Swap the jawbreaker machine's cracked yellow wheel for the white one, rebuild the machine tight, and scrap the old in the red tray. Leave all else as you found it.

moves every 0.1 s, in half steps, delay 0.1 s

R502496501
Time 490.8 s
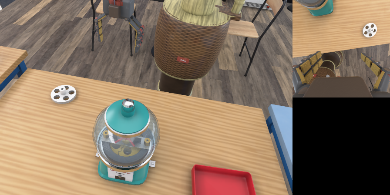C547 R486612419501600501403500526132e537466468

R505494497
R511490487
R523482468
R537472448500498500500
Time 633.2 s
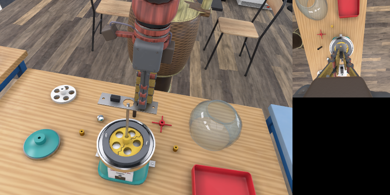C547 R507592338500600500485500401011e523478435

R477474567
R470488589
R465506609
R463520618
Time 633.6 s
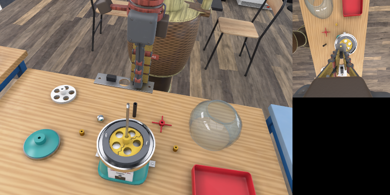C547 R502588353500600499485499401011e521470448

R464546614
R467568603
R470588589
R472596581
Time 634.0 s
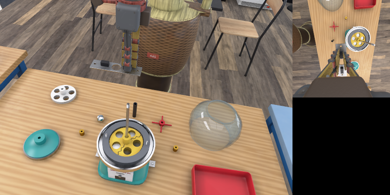C547 R495600376500600499485500401011e519468456

R474600580
R474598580
R476598580
R476598580
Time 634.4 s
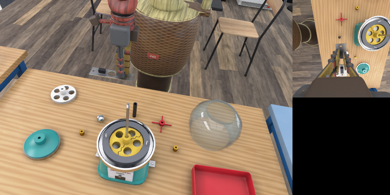C547 R490619390500600500485500401011e515471455

R476600578
R476604572
R483612556
R489614540
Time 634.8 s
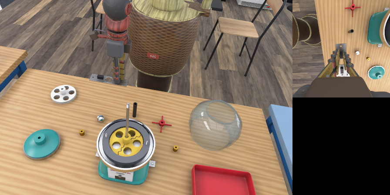C547 R485644407501600500485500401011e505484448

R493604522
R497586511
R499562504
R500542502
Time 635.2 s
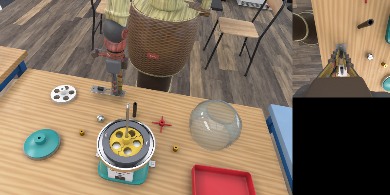C547 R483665411501600500485501401011e498498439

R500526500
R502518501
hold
R500500500
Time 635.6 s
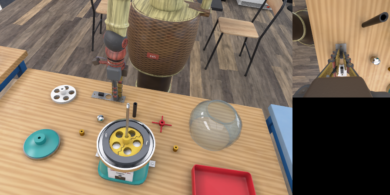C547 R484671411500600500486500401011e497501437

hold
hold
R500496502
hold
hold
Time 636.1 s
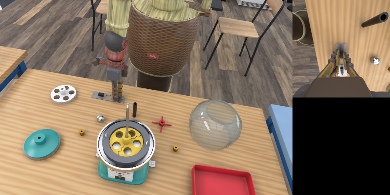C547 R484671411500600500485500401011e497501437

hold
R500498502500500500517
hold
hold
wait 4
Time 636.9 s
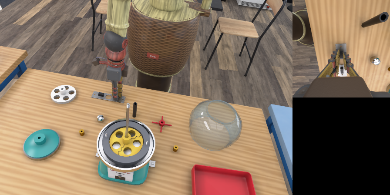C547 R484671411500600500485500401011e497501437

hold
hold
hold
hold
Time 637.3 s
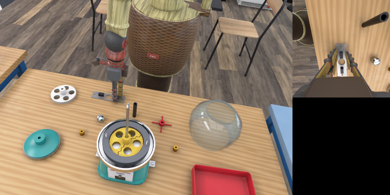C547 R484671411500600500485500401028e497502437

hold
R500492500
R500482500
R500462500
R502430500498498500500
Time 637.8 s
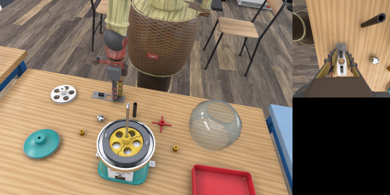C547 R484669411500600500485500401028e498500437

R504402491499494502517
R507382476501490506500
R512376456502486508500
R515378435502482508500
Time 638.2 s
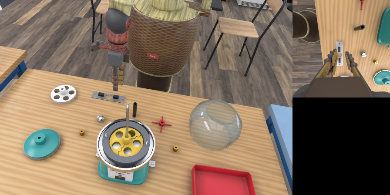C547 R485645406496600499492499400030e507482448

R520386419502482508500
R520392413502482510500
R521394409500482510500
R522396410500482508500
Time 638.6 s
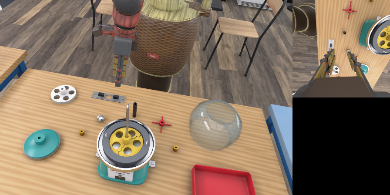C547 R489623389489599499505500400045e517473453

R522396410498482509500
R522396410498480509500
R522396410498480509500
R520398411498482509500
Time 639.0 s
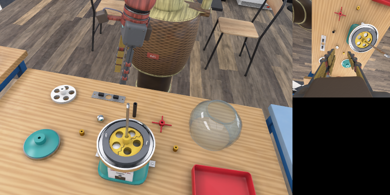C547 R493604372484599497517500401045e522470453

R521410409498484509500
R524434402498484509500
R522464402498484507500
R517496416497486505500
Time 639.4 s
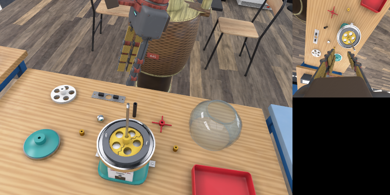C547 R499587349477597494530501405045e526471445

R512528439497490503500
R507560470497496503500
R502590491
R500616500
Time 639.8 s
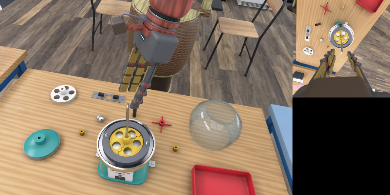C547 R501599339475597492534501406045e527479436

R499630502
R499636502
R499626504
R499606506
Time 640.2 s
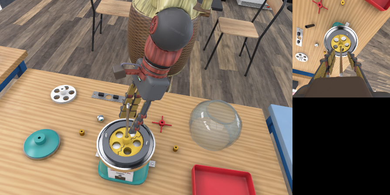C547 R501626339475597492534501406045e526491425

R499578506498498499477
R497552505
R497528503498500500473
R499512504
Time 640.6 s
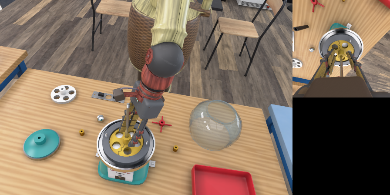C547 R501639339476597491535500406040e525498421

hold
hold
hold
hold
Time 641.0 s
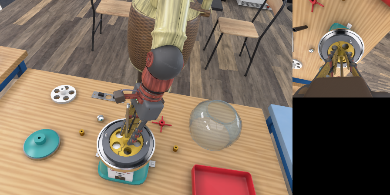C547 R501640339475597491535500406026e526499420

hold
R499496502500500500490
hold
hold
hold
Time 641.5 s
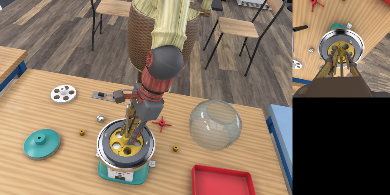C547 R501640339475597491535500406025e526499420

hold
hold
hold
R499484502
R499470502
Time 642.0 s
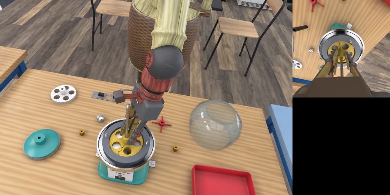C547 R501640339475597491535500406025e526498421

R499442502
R499418504
R499388502
R499370502
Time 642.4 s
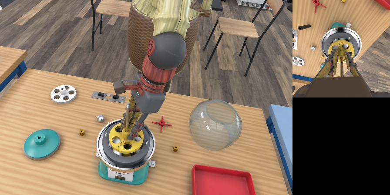C547 R501629339475596491535500406025e526492425

R499360502
R499362502
R500374502
R502390501
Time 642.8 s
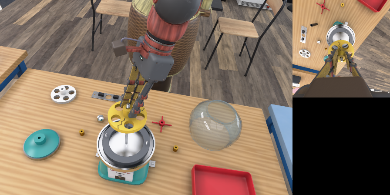C547 R501599339475596491535500406025e527477437

R516418498500496500500
R535448492500490500500
R560480484500484500500
R578504475500478500500
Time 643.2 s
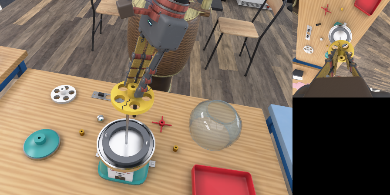C547 R506584338476597490539500408025e531473440

R587538475500474500500
R589564475500472498500
R589584477500468498500
R592590474498466499500
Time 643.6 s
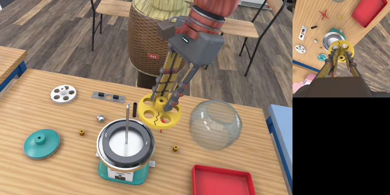C547 R525594332478597486556501417025e538479434

R595592475498466499500
R595592475498468499500
R595592475498468499500
R594594473498466499500
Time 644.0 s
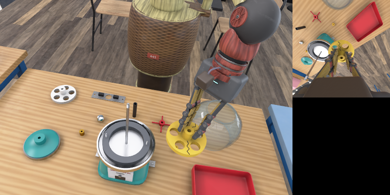C547 R542612327482597482572501431025e544487427

R594592473500466498500
R594592473500466498500
R590588474498468499500
R583582478498470499500
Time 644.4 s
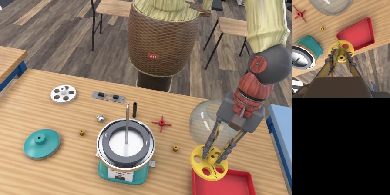C547 R565634320487597478588501453025e556505416

R568570482498474499500
R551556488498482499500
R530540495498490499500
R510528500
